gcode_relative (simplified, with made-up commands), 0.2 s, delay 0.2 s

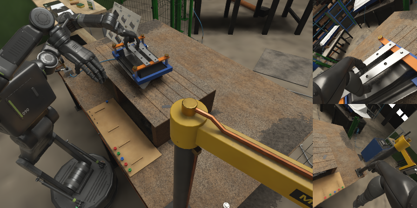R 430 71 639, 0 0 -100, 100 0 0, 96, tips 15 -12 123, 21 106 124, 4 106 125, -13 107 122, -28 104 102. L 330 604 423, 1 -1 -100, -65 -76 0, 41, tips 15 -19 124, 24 -75 126, 6 -75 125, -10 -40 66, -21 -39 60. Base. Camera 885 -399 1090, -27 63 -73, 94 33 -5

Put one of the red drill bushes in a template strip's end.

T1 G91 G1 X0.0 Y-0.4 Z0.0
T2 G91 G1 X-5.1 Y-45.0 Z-8.5 A-0.1 B-0.1 C-2.6 S41.0
